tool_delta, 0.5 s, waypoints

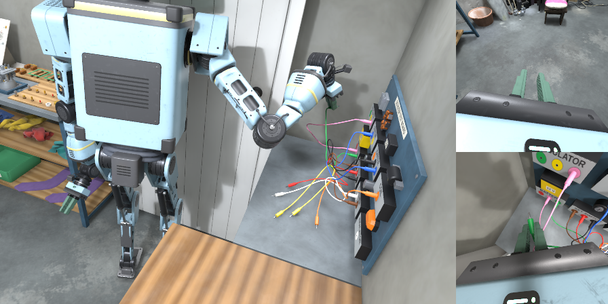R 462 516 1105, 51 83 22, 41 -1 -91, 10. L -606 1094 993, -33 54 -77, -84 20 50, 22. Base. Camera 1598, 6 58 82, 99 -11 0

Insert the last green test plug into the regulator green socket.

R542474530467499550490 L500500499 B500500500
